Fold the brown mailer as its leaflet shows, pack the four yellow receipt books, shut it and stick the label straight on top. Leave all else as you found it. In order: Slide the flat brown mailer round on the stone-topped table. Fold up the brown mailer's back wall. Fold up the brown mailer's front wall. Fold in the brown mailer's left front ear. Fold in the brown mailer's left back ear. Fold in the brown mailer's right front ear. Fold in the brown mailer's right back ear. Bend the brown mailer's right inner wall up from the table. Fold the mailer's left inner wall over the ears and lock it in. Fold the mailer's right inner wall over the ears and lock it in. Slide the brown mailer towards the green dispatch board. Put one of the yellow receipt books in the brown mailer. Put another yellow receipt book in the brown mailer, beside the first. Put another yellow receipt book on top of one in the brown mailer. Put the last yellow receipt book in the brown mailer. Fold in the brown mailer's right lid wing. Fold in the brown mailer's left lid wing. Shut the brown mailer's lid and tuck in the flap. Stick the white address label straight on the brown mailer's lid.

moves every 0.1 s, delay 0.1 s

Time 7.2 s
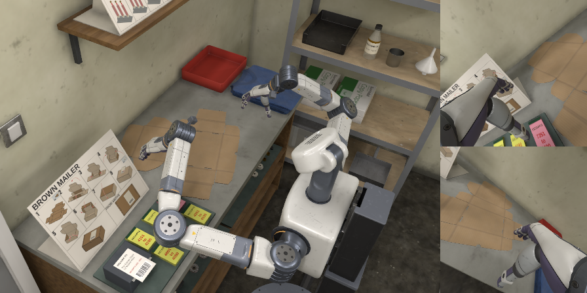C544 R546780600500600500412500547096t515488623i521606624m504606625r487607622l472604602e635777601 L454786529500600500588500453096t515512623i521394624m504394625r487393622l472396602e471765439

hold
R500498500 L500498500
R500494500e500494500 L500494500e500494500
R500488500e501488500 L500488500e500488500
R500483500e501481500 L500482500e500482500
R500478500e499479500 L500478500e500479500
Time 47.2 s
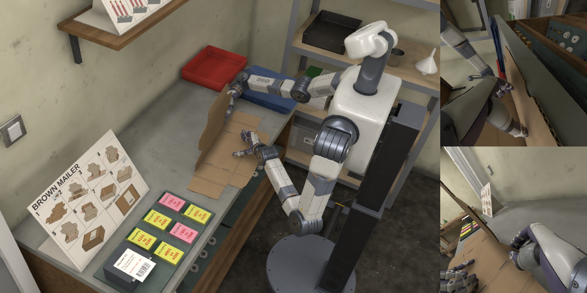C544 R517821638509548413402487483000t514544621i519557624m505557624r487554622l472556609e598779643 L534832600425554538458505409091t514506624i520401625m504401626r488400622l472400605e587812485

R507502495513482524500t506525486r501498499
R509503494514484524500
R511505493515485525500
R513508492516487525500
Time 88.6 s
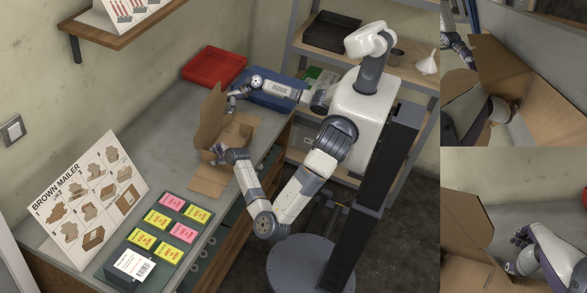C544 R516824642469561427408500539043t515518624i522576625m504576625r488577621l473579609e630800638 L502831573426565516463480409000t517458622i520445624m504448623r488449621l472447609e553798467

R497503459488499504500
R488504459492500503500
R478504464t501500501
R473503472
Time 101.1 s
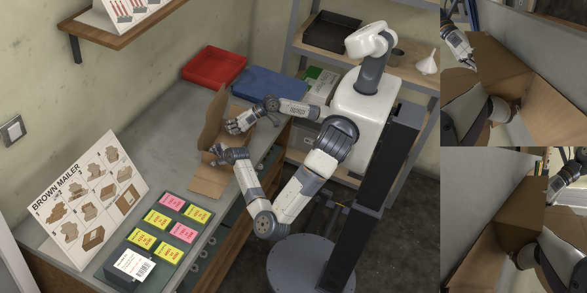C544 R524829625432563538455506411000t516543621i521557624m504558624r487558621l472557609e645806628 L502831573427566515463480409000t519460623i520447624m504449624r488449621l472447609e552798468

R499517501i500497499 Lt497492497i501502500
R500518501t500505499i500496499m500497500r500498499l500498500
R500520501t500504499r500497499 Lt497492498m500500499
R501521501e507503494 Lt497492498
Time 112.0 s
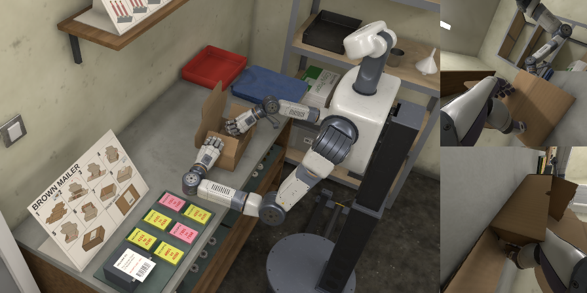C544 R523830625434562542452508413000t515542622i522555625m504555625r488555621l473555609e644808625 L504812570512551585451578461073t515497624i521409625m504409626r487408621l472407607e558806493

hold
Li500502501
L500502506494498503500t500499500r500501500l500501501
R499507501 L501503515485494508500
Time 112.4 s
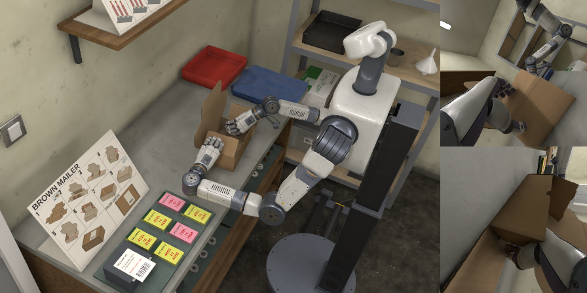C544 R523830625434562542452508413000t514542622i522555625m504555624r488555621l473555609e644808625 L504813570511553584451577459073t515497624i521410626m504409626r487409621l472407608e558806493

L503504521477490512500t500497500r500502500l500502501
L503506521475488514500t501490501i500504500m500503500
L502507516478488513500t501482500i500509500m500505500r500504500l500503501
L500509510484490512500t502471496i500516499m500509499l500503501
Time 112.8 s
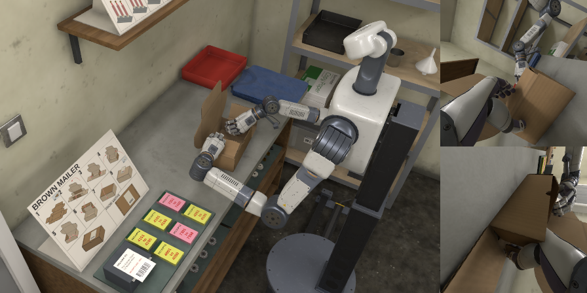C544 R523830625434562542452508413000t514542622i522555625m504555624r488555621l473555609e644808625 L505815576491573567447554435065t515491625i521412626m504411626r487410621l472409609e561807490

L499509506489493511500t501480497i500511499m500506499r500505500l500505500e509503498
L500509505492495509500t502485498i500509499m500506499r500508500l500508500
L501510506492495509500t501494499i500504499r500509500l500508500
L501512506491493510500t502499500i500501500m500501500
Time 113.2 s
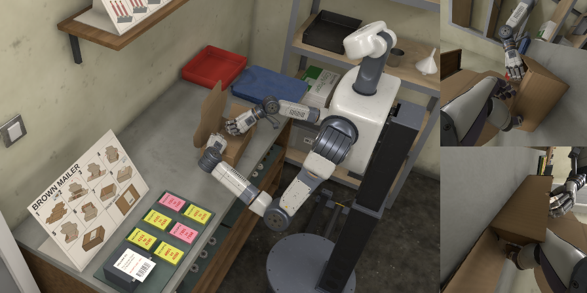C544 R523830625434562542452508413000t514542622i522555625m504555624r488554621l473555609e645808625 L504818577472580553448533421047t514482624i521421625m504420624r488420621l473418609e564808488

L500514505490492511500
Rt499516493i498488495m501497499r500499500 L500514504491492512500
L499512503491492512500t501494499i500504500m500503500r500504500l500504500
L499510502492493511500
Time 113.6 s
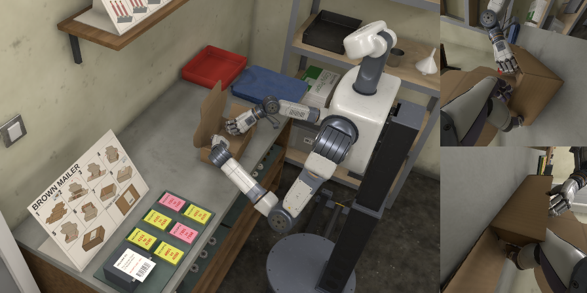C544 R523830625434562542452508413000t514542622i520555625m504555624r488554621l473555609e645808625 L504822578453579539453515413048t515483624i521420625m504420625r488423621l473421610e569810487

L498508501493493510500
L498508500494493509500t501493500i500505500m500502500r500502500l500502500e507501495
L497509499495492510500t501493500i500506500m500503500r500502500l500502500e507500492
L496508496495492512500t501492499i500506499l500502500
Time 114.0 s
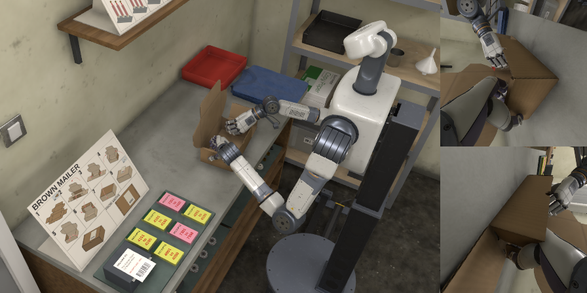C544 R523830625434562542452508413000t514542622i520555625m505555624r488554621l473555609e645808625 L503824577439574527461502408040t515479624i521424625m504424624r488427621l473425609e572810486

L495508494496493512500t501491499i500507499m500504500r500503500l500503500
L495506494497494511500t501491498i500507499m500504500r500503500l500503500
L495506495498495509500t500492499i500507500m500504500r500503500l500503500
L497505497t500492498i500508499m500504499r500503500l500504500
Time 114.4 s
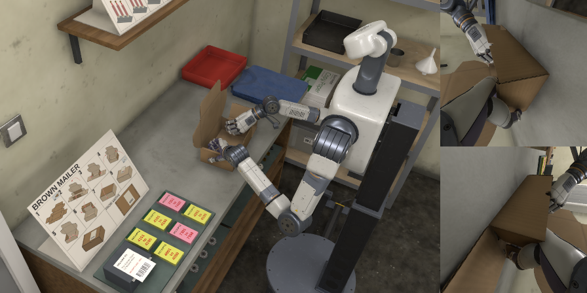C544 R523830625434562542452508413000t514542622i520555625m505555624r488554621l473555609e645808625 L501826575428566520469494405026t516469622i521429625m504428624r488430621l473428609e577811484

L498506499t500493499i500508499m500504500r500504500l500504500
L498506500t501493498i500508498m500505499r500504500l500504500
L499506500t501492498i500508499m500505500r500503500l500503500
L500507500500501499500t501491498i500507499m500505500r500503500l500503500
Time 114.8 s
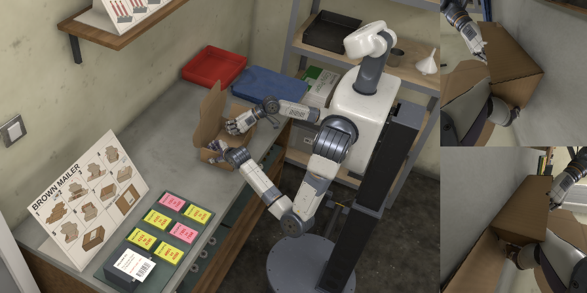C544 R523830625434562542452508413000t514542622i520555625m505555624r488554621l473555609e645808625 L501827574425564518471493405013t516463621i521436624m504435624r488435621l473433610e579811484

L500508500501501499500t502490497i500506499m500504500r500503500l500503500
L500509500t503487495i500507498m500504499r500504500l500504500
L500510500501502500500t503485495i500507498m500504499
Lt504484494i500507498r500503500l500503500
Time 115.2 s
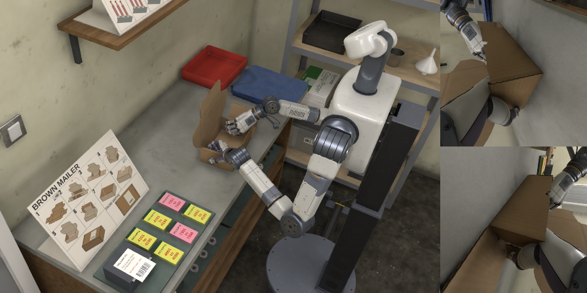C544 R523830625434562542452508413000t514542622i520555625m505555624r488554621l473555609e644808625 L501827574426565518471494405008t515462621i521440624m504439624r488439621l473437610e579811484

Lt504483493
Lt503482493i500510497m501504499r500502500l500502500
Lt504481493r500503499
Lt504480492i499511497m500505499
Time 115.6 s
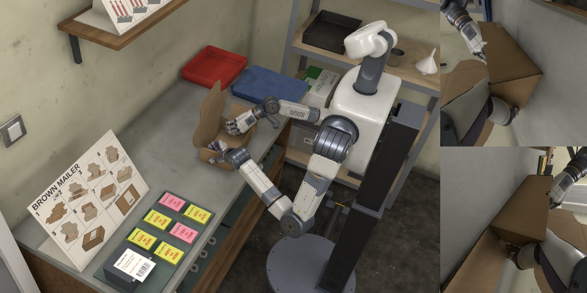C544 R524830625434562542452508413000t514542622i520555625m505555624r488554621l473555609e644808625 L501827574426565518471494405005t514462622i521442624m504441623r487441621l473440610e579811484

L500510501501502501500t504482493i499508497m500503499r500503499l500501500
L500511501500501501500t504486495i499506498m500502499r500502499
L500513501t503488496i500505498
L500514500t503490497i500504499m500501500
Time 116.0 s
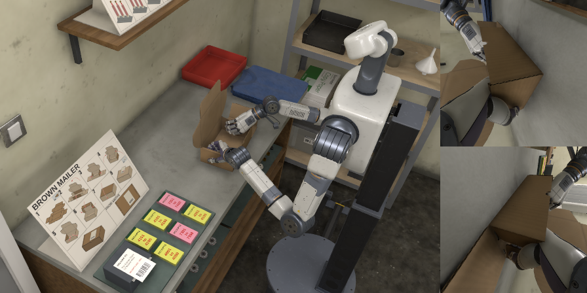C544 R524830625434562542452508413000t514542622i520555625m505555624r488554621l473555609e644808625 L501828574426565517471493404005t513462622i520442624m504441623r487442621l473441609e579811484

L501516500t503491497i500503499r500501500
L501518500t503492498m500500501
L501520500500501502500t503492498i500502499
L501522499t503493498
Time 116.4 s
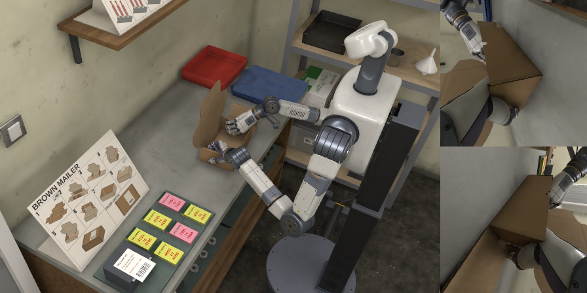C544 R524830625434562542452508413000t514542622i520555625m505555624r488554621l473555609e644808625 L501828574427566517471493404007t513463623i520443624m504441624r487442621l473441609e579811484

L502524499i500501500
L502526499
R497502501500500500500 L497502501500500500500
hold
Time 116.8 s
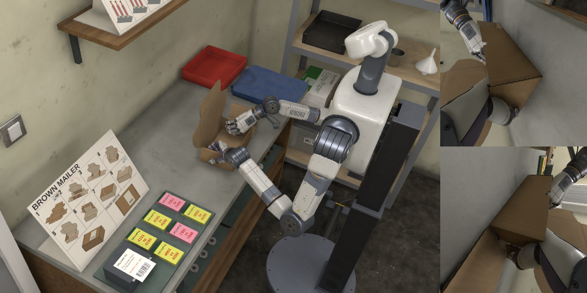C544 R524830625434562542452509413000t513542622i520555625m505555624r488554621l473555609e644808625 L502829574429569516471493404007t513464623i520442624m504441625r487442621l473441609e578811485

hold
Lt502494498
Lt501494498
hold
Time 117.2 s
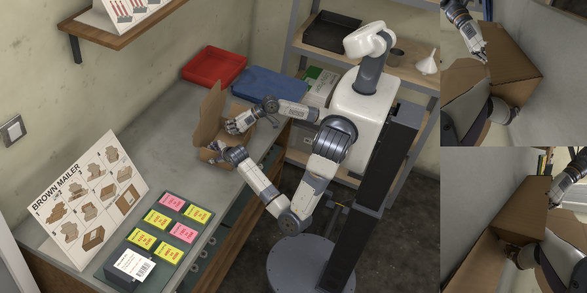C544 R523829625434563542452508413000t513542622i520555625m505555624r488554621l473555609e644808625 L501828574429569516471493404007t514463623i520442624m504441625r487441621l473441609e577811485

Rt501516493i500487494m500498499
R500504500 L500505501501501503500t500494498
R500505501 L501508501501501504500
R501505501 L501511501502502504500
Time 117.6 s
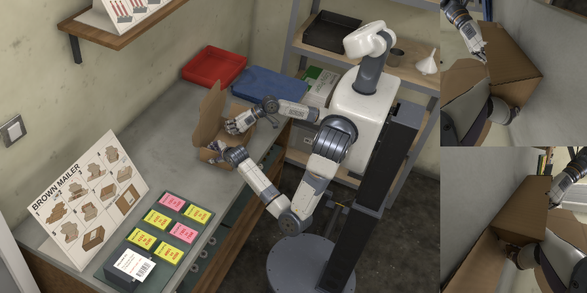C544 R523829625434563542452508413000t514542622i521555624m504555624r488554621l473555609e644807625 L501828574428568517471493405007t515463623i520442624m504441625r487441621l473441609e578811485

R501506501 L501513500502502504500t499494498m500500499
L501516500502502505500t501493498
L501518500501502506500t501493498
L501520500501502507500
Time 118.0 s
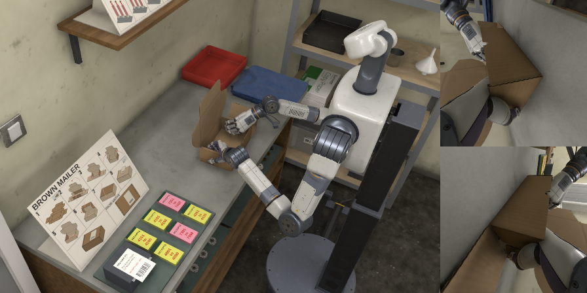C544 R523830626435563542452508413000t514541622i521555624m504555624r488554621l473555609e644807625 L501828574428567518470494405008t515464623i520442624m504441624r487442621l473441609e577811484

L500522500502503507500
hold
L500522499502502507500
hold
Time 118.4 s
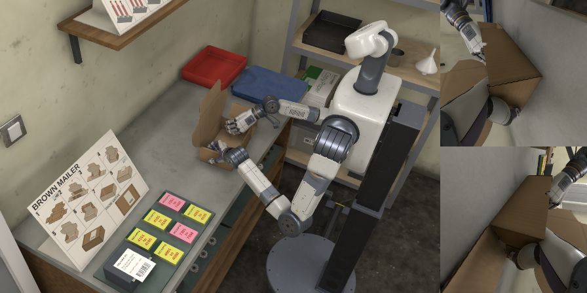C544 R524830626435563542452508413000t514541622i521555624m504555624r488554621l473555609e644807625 L501829575428567519470494405008t515465623i520442624m504441624r487442621l473441609e577811484

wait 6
L500520499t501484494i500505498m500502499r501502500
L500518499t503474489i500511496m500505498r501503499
L500517499t503472487i500512495m500505498
L500515499502501508500r500503499
L500513499
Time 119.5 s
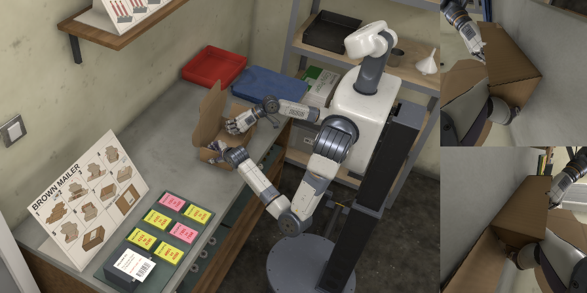C544 R524830626435563542452508413000t514541622i521555624m504555624r488554621l473555609e644808625 L501828574428567518470493405005t516463623i521444624m504443623r488443621l473441609e577811484

L501511500
L501509500502502507500
Rt502516493i500488495 L501508499e512500494
L501508499502501507500e513501494
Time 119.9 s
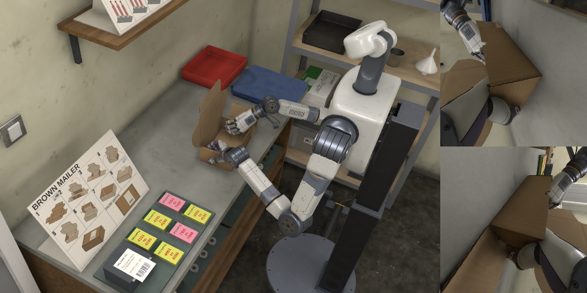C544 R523830626435563542452508413000t514541622i521555624m504555624r488554621l473555609e644808625 L501828574427567517470492405004t516462623i521443624m504442623r488442621l473441609e578811484

R499506501
hold
hold
L500511500t502477490i499510496
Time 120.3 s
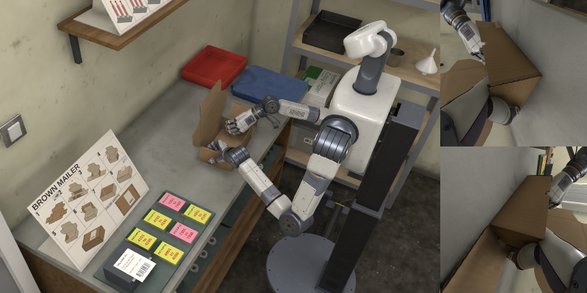C544 R523829626434562542452508413000t514541622i522554624m504555624r488554621l473555609e644808625 L501828574427566517470492405005t516462622i521443624m504442623r488442621l473441609e578811485

L500513500t502480492i499508497m500503499
L500515499t501482492m500502499
L500517499t501483493i499507497r500503499
L500520499t501484494i499506498
L500522499m500501500
